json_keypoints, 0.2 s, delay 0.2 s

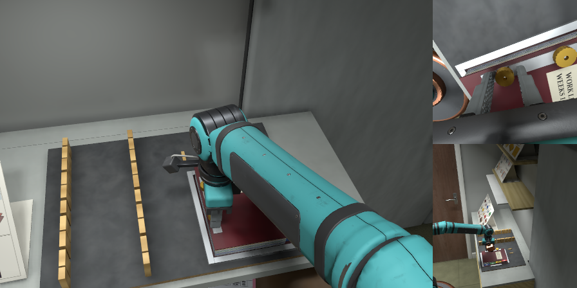R 564 -290 866, 0 0 -100, 66 -75 0, 34. Base. Camera 294 137 1572, 38 -59 -71, -81 -58 5
{"arm": {"points": [564.6, -290.4, 986.3, 546.4, -269.8, 866.4, 582.0, -310.8, 866.3]}, "base": [0.0, 0.0, 0.000]}

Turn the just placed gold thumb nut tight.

{"arm": {"points": [564.5, -289.3, 986.0, 537.5, -294.7, 866.1, 590.8, -284.3, 865.9]}, "base": [-0.1, 0.3, 0.000]}
